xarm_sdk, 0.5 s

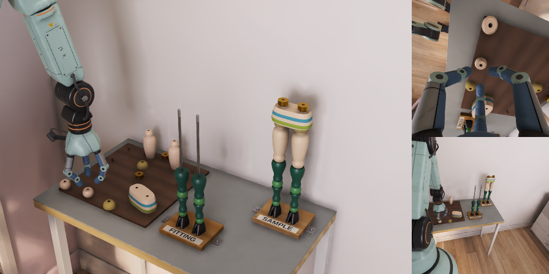R 387 -27 810, 2 0 -100, 100 -9 2, 36, tips 0 -26 147, 22 13 146, -23 13 146. Camera -302 -1070 1620, 65 58 -50, 66 -75 -1
arm.set_servo_cartesian([387.0, -26.6, 810.1, 178.9, 0.0, 84.9])
arm.set_gripper_position(217)
arm.move_thumb(0.0, -26.3, 146.5)
arm.move_index(22.4, 13.0, 146.3)
arm.move_middle(-22.7, 12.8, 146.4)

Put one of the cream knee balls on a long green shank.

arm.set_servo_cartesian([386.0, -18.6, 791.4, 180.0, 0.0, 85.0])
arm.set_gripper_position(220)
arm.move_thumb(0.0, -26.9, 146.8)
arm.move_index(23.1, 12.8, 146.5)
arm.move_middle(-23.0, 12.9, 146.5)
